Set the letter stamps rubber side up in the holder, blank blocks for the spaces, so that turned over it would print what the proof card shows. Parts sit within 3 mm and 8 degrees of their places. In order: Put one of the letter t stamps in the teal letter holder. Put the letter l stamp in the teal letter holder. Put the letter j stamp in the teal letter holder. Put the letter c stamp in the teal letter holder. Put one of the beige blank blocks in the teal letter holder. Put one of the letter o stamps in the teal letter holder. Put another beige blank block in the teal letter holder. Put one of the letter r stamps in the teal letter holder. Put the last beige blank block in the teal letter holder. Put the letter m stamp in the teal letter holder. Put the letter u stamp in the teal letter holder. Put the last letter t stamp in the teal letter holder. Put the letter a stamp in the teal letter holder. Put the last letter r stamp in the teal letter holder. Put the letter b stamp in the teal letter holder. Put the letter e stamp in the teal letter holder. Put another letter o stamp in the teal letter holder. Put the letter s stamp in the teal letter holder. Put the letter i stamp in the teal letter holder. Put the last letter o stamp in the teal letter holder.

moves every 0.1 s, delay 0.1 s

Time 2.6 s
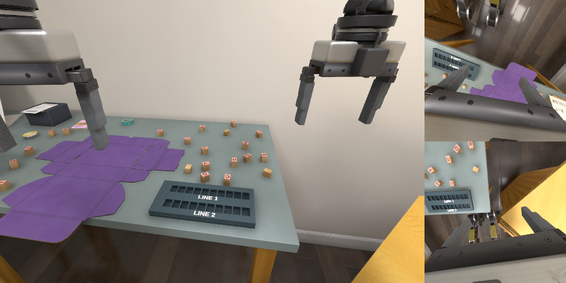C529 R554536333500600500600500505110e598494278 L449533305500600500400500495110e395490258 E498529

hold
E510500
E534500
E568499
E599498
E619498
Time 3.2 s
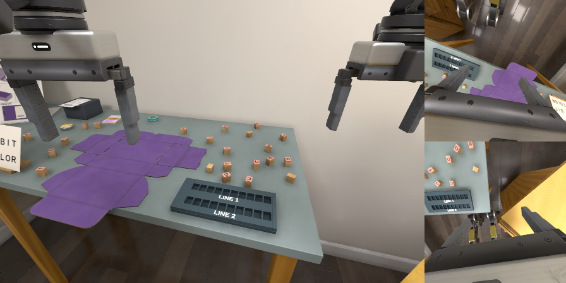C529 R576536319500600500598500482110e606494254 L467533314500600500402500518110e404490281 E511529

E622498
E607499
E577499
hold
hold
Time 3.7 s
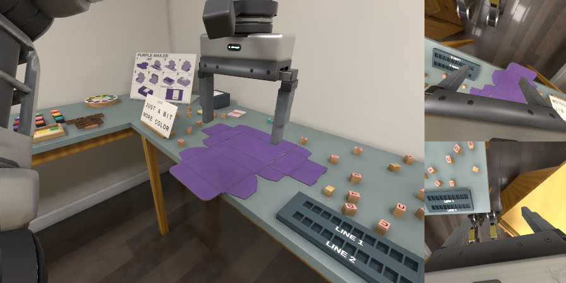C528 R611536270500600500577500436110e606494199 L514533320500600500423500564110e443490321 E540529

hold
hold
hold
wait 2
E492504
E469513
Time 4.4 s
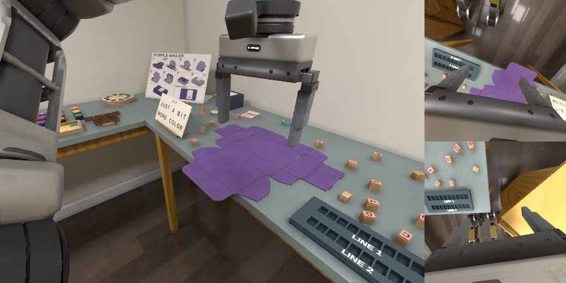C528 R611536268500600500576500435110e605494197 L515533319500600500424500565110e444490322 E541529

E436528
E403542
E378553
E368558
E374555
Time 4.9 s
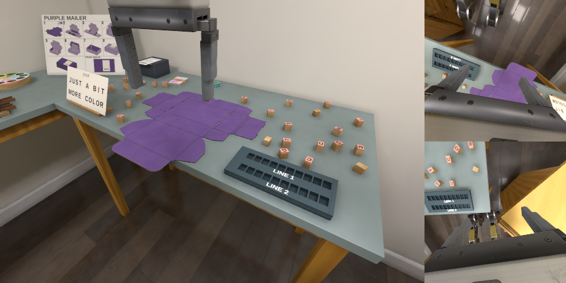C541 R580532317500600500598500478110e608490251 L471529317500600500402500522110e407486286 E513541

E396545
E431530
hold
hold
hold
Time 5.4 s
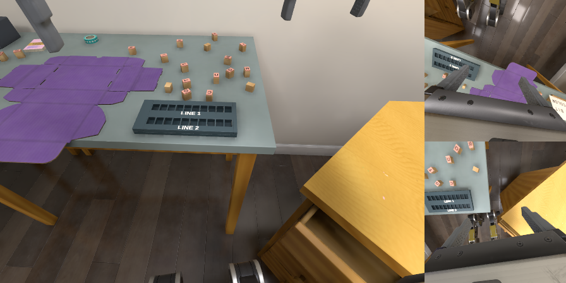C550 R542529342500600500599500515110e592487291 L441525302500600500401500485110e393482250 E492550

hold
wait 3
R500497500e500497500 L500497500e500497500
R500489500e500489500 L500489500e500489500
R500481500e500481500 L500481500e500481500
R500477500e500478500 L500477500e500478500
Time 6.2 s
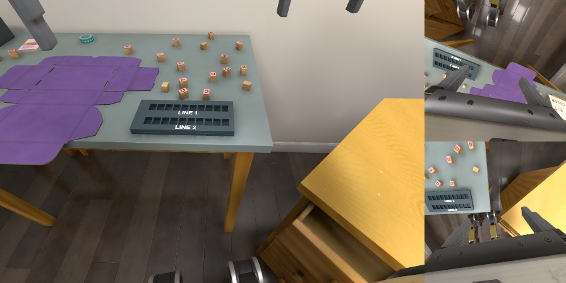C550 R542528342500600500599500516110e592485291 L441525302500600500401500484110e393481249 E491550

R500479500e500479500 L500479500e500479500
R500485500e500483500 L500485500e500483500
R500493500 L500493500
hold
hold
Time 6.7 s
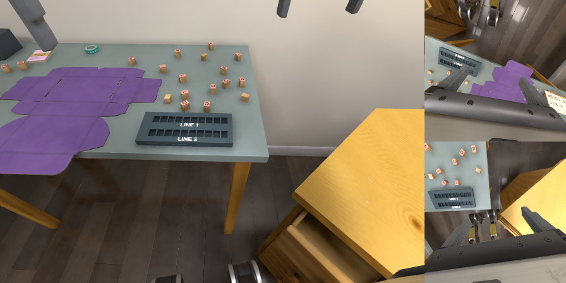C550 R542529342500600500599500516110e592486291 L441525302500600500401500484110e393482250 E491550

B500500503
B500500512
B499500526
R499500500 B499500540
R498500500 L499500499 B498500552
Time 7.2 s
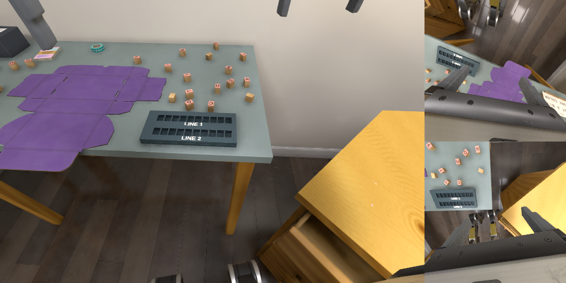C550 R542528342500600500599500516110e590486293 L441525302500600500401500484110e392482247 E491550

B498500562
L499500499 B498500569
B498500574
B498500576
B498500576
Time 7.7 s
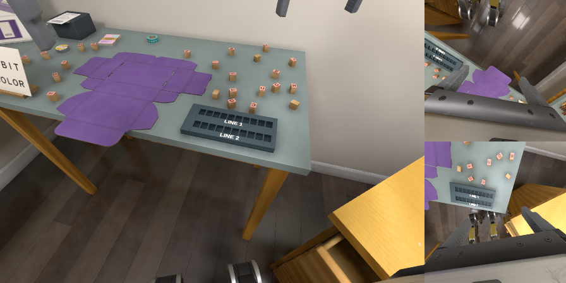C550 R542528342500600500599500516110e589486294 L440525302500600500401500484110e392482246 E491550

B498500573
B498500567
B498499559
B498499549
B499500537
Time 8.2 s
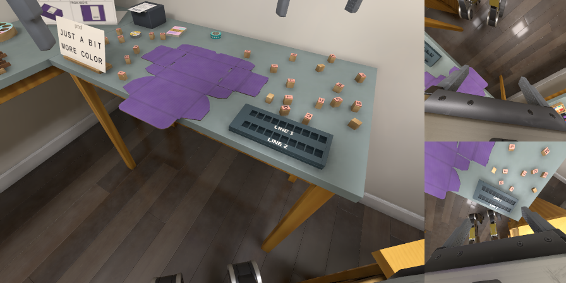C550 R542528342500600500599500516110e590486293 L440525302500600500401500484110e392482247 E491550

B500501523
R501500500 L501500501 B501500510
B508500511
B522500524
B537501542
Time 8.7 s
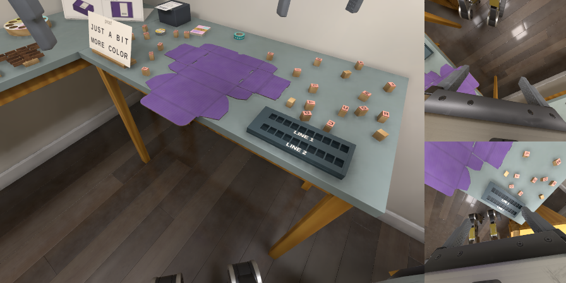C550 R542528342500600500599500516110e591486292 L441525302500600500401500484110e392482250 E491550

R497501503 L497502503 B549503556
B556504565
B558503567
B554503562
L501500499 B545502552
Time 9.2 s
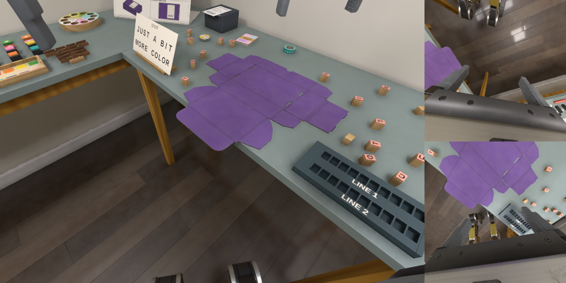C550 R542528342500600500599500516110e590486296 L440525302500600500401500484110e391482250 E491550

B532502538
B517501520
R502499498 B505500502
L501499499 B502500486
R502500499 B506500473
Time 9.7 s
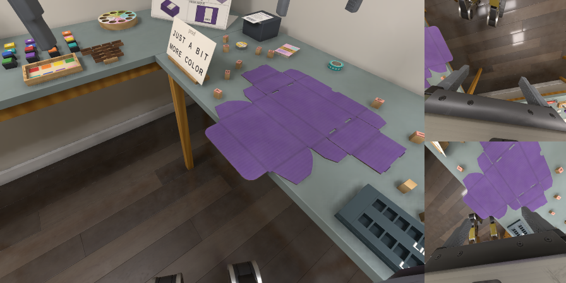C550 R542528342500600500599500516110e592486291 L441525302500600500401500484110e393482251 E491550

R501501501 L501500502 B512499461
R501501501 B516499451
B518499441
B520499433
B522499427
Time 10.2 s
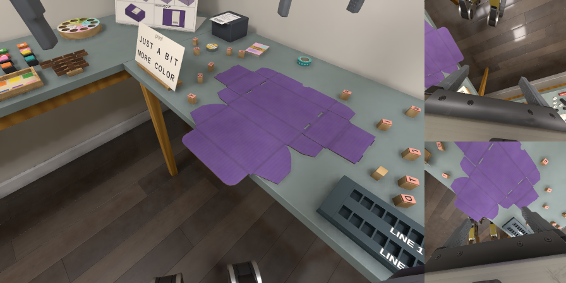C550 R542528342500600500599500516110e594486290 L441525302500600500401500484110e393482254 E491550

R501500500 L501501501 B524498424
B524498422
B523498423
B521499427
B520499433
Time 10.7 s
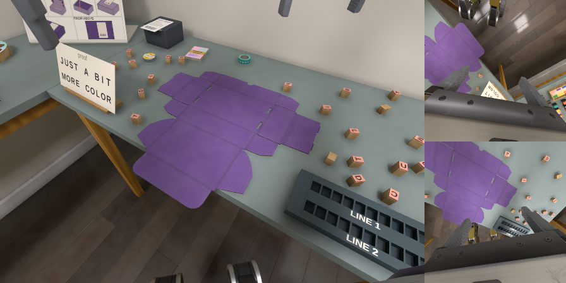C550 R542528342500600500599500516110e594486290 L441525302500600500401500484110e393482254 E491550

B518499441
B515499450
B511499461
R499500500 L499499499 B508500473
B504500486
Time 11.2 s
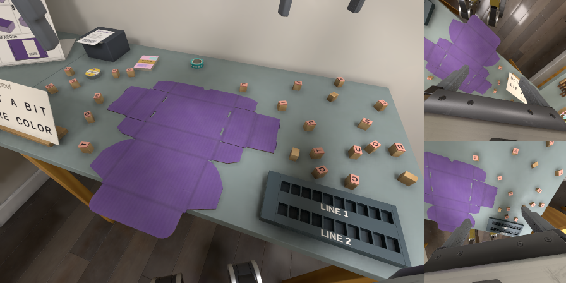C550 R542528342500600500599500516110e593486291 L441525302500600500401500484110e393482251 E491550

R498500500 L498500499
hold
L500500499
hold
hold
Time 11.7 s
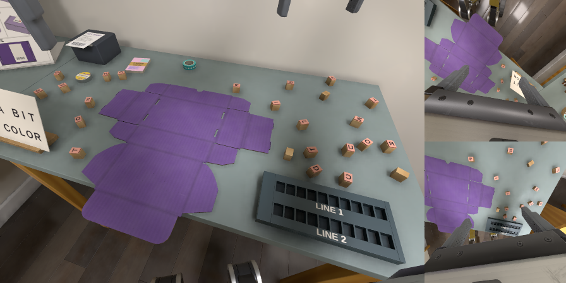C550 R542528342500600500599500516110e592486291 L441525302500600500401500484110e392482250 E491550

hold
R500500500500500500460 L500500500500500500460
R502502498500501500460 L499501500500498500460
R508504493500502500460 L498505501500492500460
R516507486500504500464 L497509503500484500463
R527513476500508500500 L494514505500473500500
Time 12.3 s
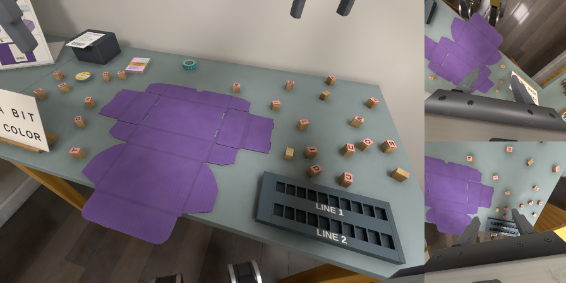C550 R544529340500600500599500514070e596488289 L440527302500600500403500476047e392483249 E491550

R536518467500511500500 L491519507500463500500
R543523460500513500500e546526464 L490525508500455500500
R547528456499514500500e547540462 L490529509500451500500e493512505
R549531455499515500500e545556462 L489533509500450500500e490516507
R546530458499514500500e537563463 L489533509500452500500e491515506
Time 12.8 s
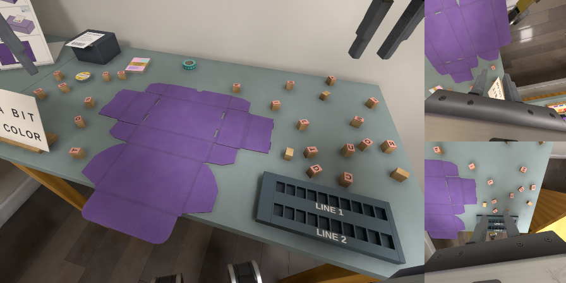C550 R563540323500600500600500494034e615500275 L436537306500600500438500422034e390485250 E491550

R533522469500510499500e522549472 L492524506500466500500e494512505
R519513482499506499500 L496514503500480500500e496509503
R512508489499504499500 L497508502500488500500e498505502
R511507491499503499500 L497507502500489500500
R511506490500503500500 L498507502500489500500
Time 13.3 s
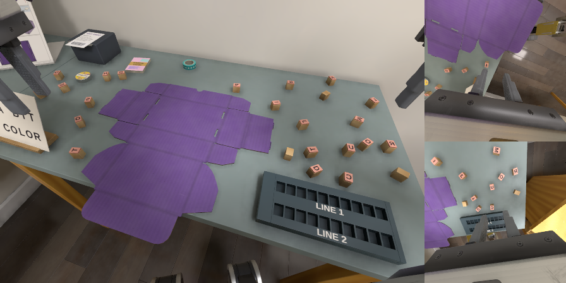C550 R579550308500600500597500477034e627523261 L432549309500600499490500400034e387491253 E491550

R510507490500503500500 L498508502500489500500
R510507491500503500500 L498508502500490500500e496507502
R511507491499503500500 L498508502500490501500e495509503
R511508490500503500500e503513486 L497509502500488501500
R522515480500507500500e504517465 L495516504500477500500
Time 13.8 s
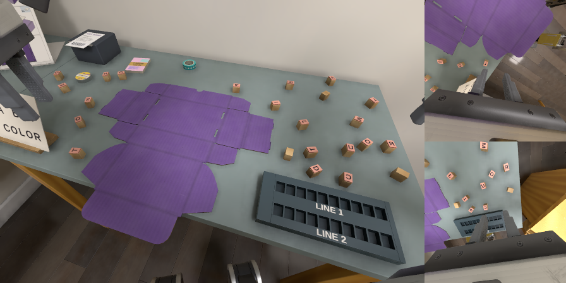C550 R585554303500600500596500472034e628532255 L431553310500600499511499401034e386494254 E491550

R535525467500511500500e502519440 L491526507501463500500e494514504
R540530463500512499500e497515428 L489534508501454500500e492522507
R535528467500510499500e492504434 L489535509500450500500e493521507
R523521479499507500500e491497455 L489536510500450500500e495520507
R513514488499504500500e494495474 L489536509500451500500e495520507
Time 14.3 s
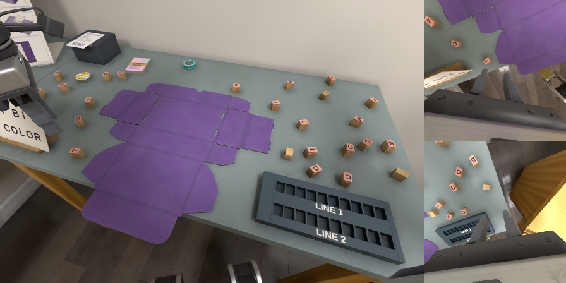C550 R601567288500600500590500456034e627537224 L426568314500600500575500434034e383503257 E491550

R505507495 L490534507500457500500
L492532506501465500500e497517505
R500501500 L495524504501477501500e498516505
L497515502500488500500
L499507502500495500500
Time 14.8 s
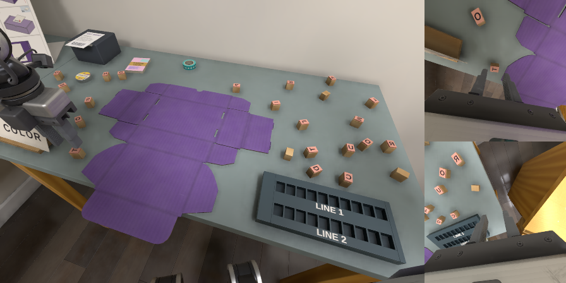C550 R603570286500600500589500454034e626537221 L422584317500600500599500488034e382511260 E491550

hold
hold
hold
L500505500500499500500
L500511501500497500500
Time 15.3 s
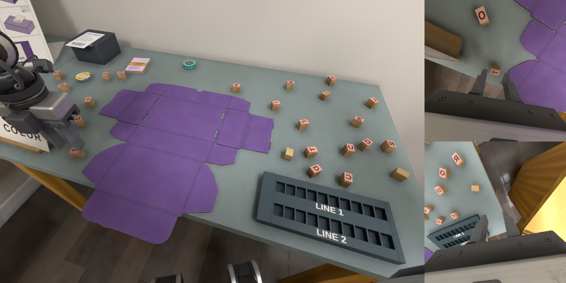C550 R603570286500600500589500454034e626537221 L422586317500600500600500493034e382512260 E491550

L499514501
L500513500
L500508500
L500503500500500500466
L500501500
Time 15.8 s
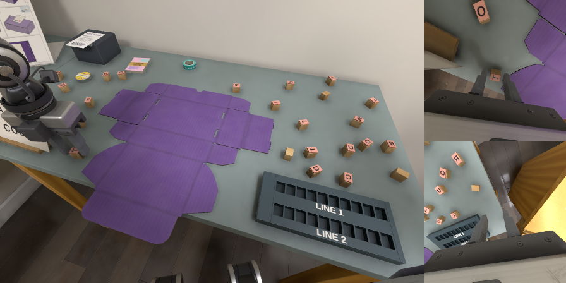C550 R603570286500600500589500454034e626537221 L421591317500600500600500496021e382514262 E491550

hold
hold
L500499500
L500491500
L500481500
L502478499500501500500
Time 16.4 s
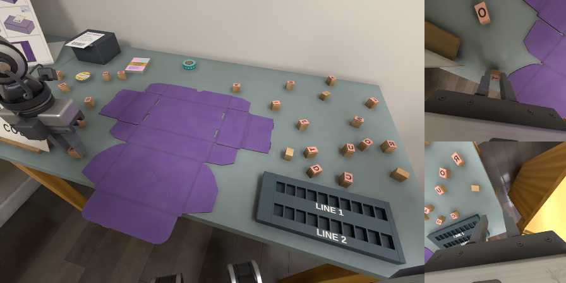C550 R603570286500600500589500454034e626537221 L421589317500600500600500496021e382513261 E491550

L505479499500503500500
L515479497500507500500
L527477495500512500500
L542475492500520500500e515482514
L554475489500525500500e521479520
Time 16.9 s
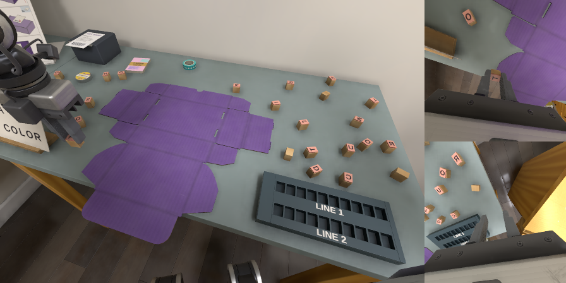C550 R603570286500600500589500454034e626537221 L433576315500600500597500477021e385507263 E491550

L562481487500528500500e527482526
L565489487500530499500e532487530
L565496487499531499500e536491532
L565499487499530499500e541493533
L565500487500530499500
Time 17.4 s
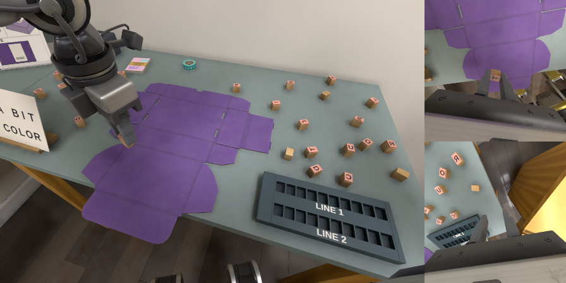C550 R603570286500600500589500454034e626537221 L467570309500600500571500430021e403500279 E491550

L566500487500530499500
L565500487500530500500
L565500488500530500500
L565502487500531499500
L565505487500530499500e559507513
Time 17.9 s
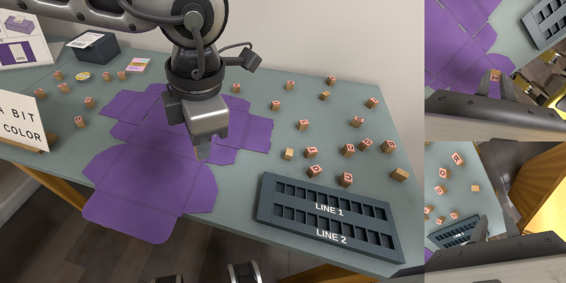C550 R603570286500600500589500454034e626537221 L502570302499600499522500403021e432501293 E491550

L563512488500529499500e560511509
L560518488500528499500
L551522490501524499500
L539522493501518499500
L523516497501511500500
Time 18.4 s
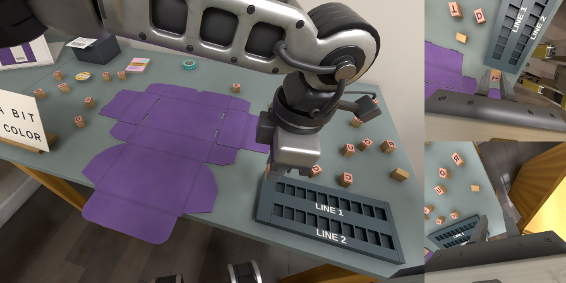C550 R603570286500600500589500454034e626537221 L530579296500600500476500403021e460509296 E491550

L511510499500506500500
L504504500
hold
hold
L500500501
L501502501
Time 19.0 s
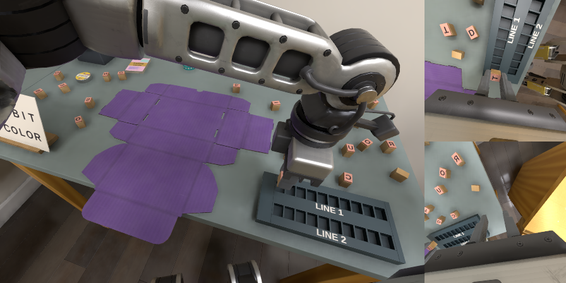C550 R603570286500600500589500454034e626537221 L534582296500600500471500404021e463511295 E491550

L501504501
L501506500
L501506500
L500506500
L500506500
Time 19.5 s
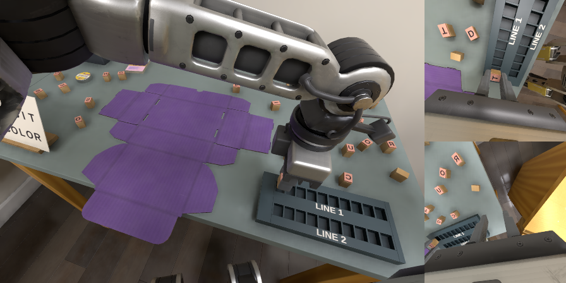C550 R603570286500600500589500454034e626537221 L534585296500600500471500404021e464512295 E491550

L500506500
L500505500
L500505500
L500506500
L500506500
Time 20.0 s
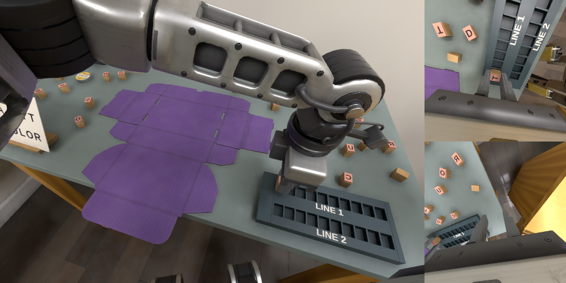C550 R603570286500600500589500454034e626537221 L534587296500600500471500404021e464514296 E491550

L499506501
L499505500
L499503500
L499502500
hold
hold
L500500500500500500500
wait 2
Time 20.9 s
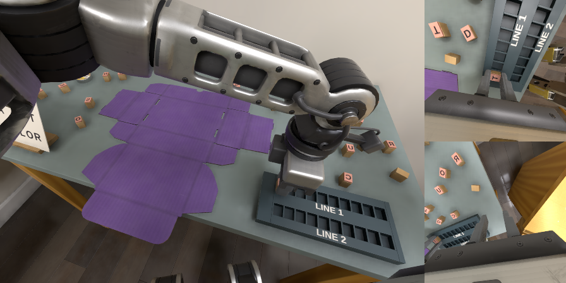C550 R603570286500600500589500454034e626537221 L534589296500600500471500404021e465515296 E491550

hold
R500500501 L500500500500500500513
R501500502501501499500e500494499 L500499500
R502502509500503499500e503489504 L500494500
R503504519500505500500e505482514 L499487500
R505506533500509500500e508483528 L493484501
R507508545500513500500 L484483502
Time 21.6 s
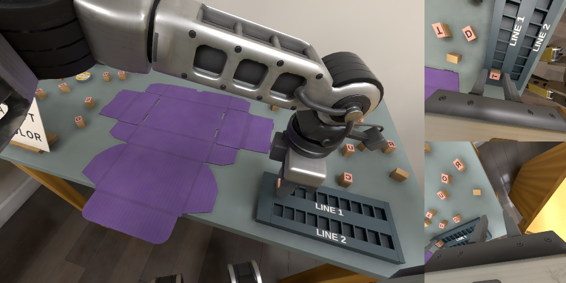C550 R604572292500600500586500449034e628531228 L534586296500600500471500404034e463512296 E491550

R508510556500516500500 L469480503
R509511561501517500500 L454475505
R510509563501518500500 L442475504
R510507564501518500500 L435479503
R510504564501518499500 L432487501
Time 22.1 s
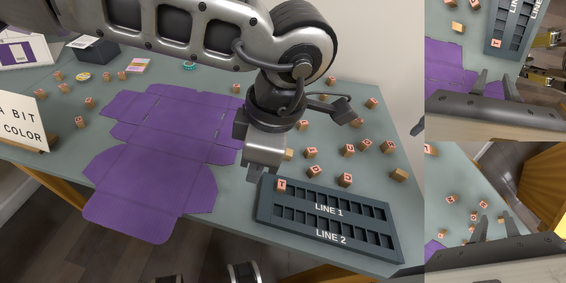C550 R608576319500600500570500428034e629529250 L515575297501600500471500404034e444506296 E491550

R510503564501518499500 L432494500
R511507562500518499500 L432498497
R510512559501517500500 L432500495e436502470
R508516550501514499500 L432501493e438504463
R506517538501511499500 L433500491e442508457
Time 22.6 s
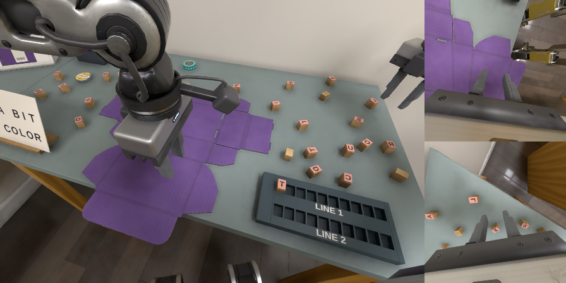C550 R613580352500600499543499410034e619530280 L479571296501600500471501404034e409504285 E491550

R505514524501507499500 L433500489e444513450
R504508512e491499511 L434500487e448516443
R502503505501501500500 L434501485e454520437
L434501483e461525432
R500500500 L434501481e470527428
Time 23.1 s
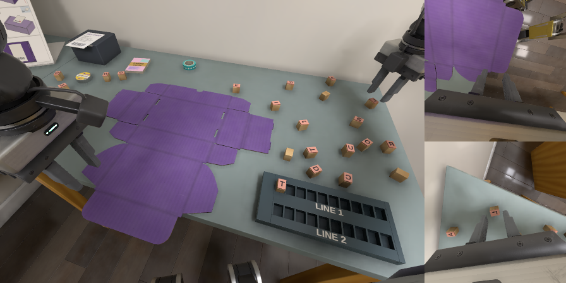C550 R615586364500600500532500405034e611531292 L441571289501600500471501404034e376514250 E491550

L434500479
L436499478
L439499477
L450498479
L462497483
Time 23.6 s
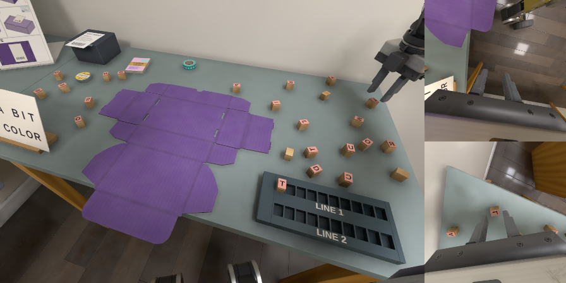C550 R615586364500600500532500405034e611531292 L411571279501600500471501404034e371528220 E491550

L476498490
L488499496
L496500499
hold
L499500500
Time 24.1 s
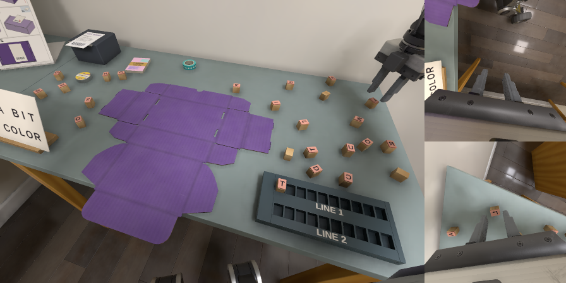C550 R615586364500600500532500405034e611531291 L400570274500600500471500404034e372533209 E491550

hold
R500501500
R500506500500502500500
R501511500500503500500
R501514500
R500513501
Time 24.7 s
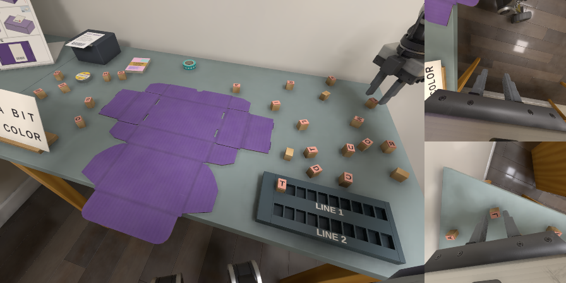C550 R615590364500600500530500405034e611532292 L400570274500600500471500404034e372533209 E491550

R499508501
R500503500500500500466
hold
hold
R500500500
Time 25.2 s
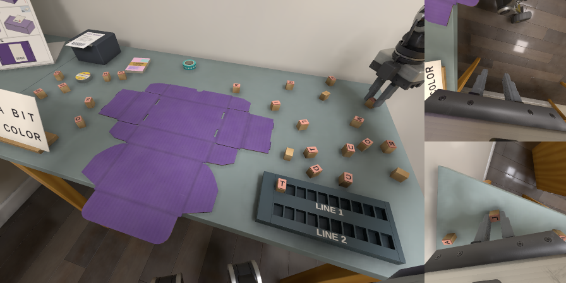C550 R615592364500600500530500405021e611533292 L400570274500600500471500404034e372533209 E491550

R500499500
R500491500
R500483500
R500478499
R498477499
R493479495
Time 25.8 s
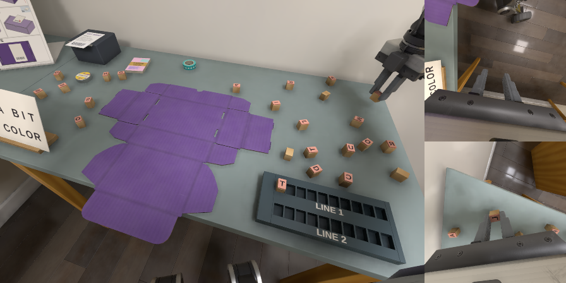C550 R615583364500600500530500405021e612530291 L400570274500600500471500404034e372533209 E491550

R485481490
R474480482
R464476474
R455477468
R449481464
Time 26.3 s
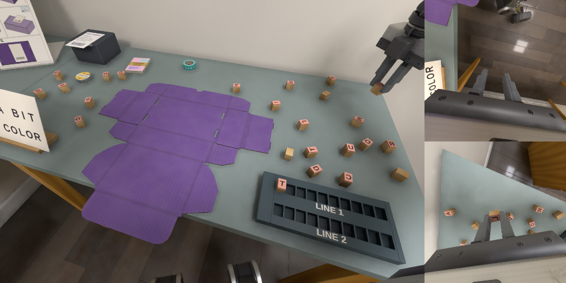C550 R600572353500600501530501405021e617528283 L400570274500600500471500404034e372533210 E491550

R447488463
R447494463e504496492
R447498462
R446500462
R446501462
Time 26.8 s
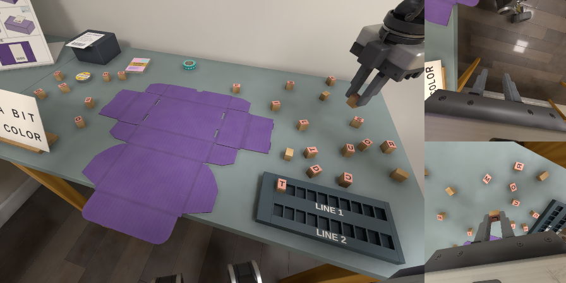C550 R575568335501600501530501405021e620527280 L400570274500600500471500404034e372533210 E491550

R446501463
R446500463
R446501463e482495525
R446501462e475491530
R446500462
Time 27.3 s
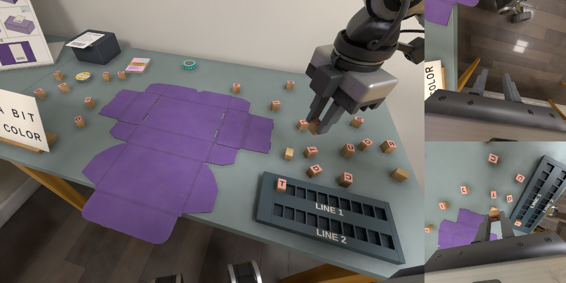C550 R544569313501600501530501405021e612525291 L400570274500600500471500404034e372533209 E491550

R446500463
R446500463
R447500464
R450500465
R458502470e448490523
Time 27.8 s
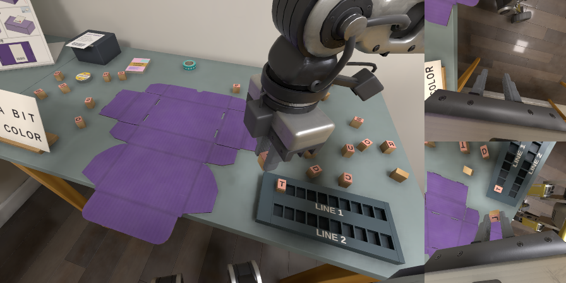C550 R517569293500600501530500405021e586521310 L400570274500600500471500404034e372533209 E491550

R468503477
R480503487
R490503494
R496502498
hold
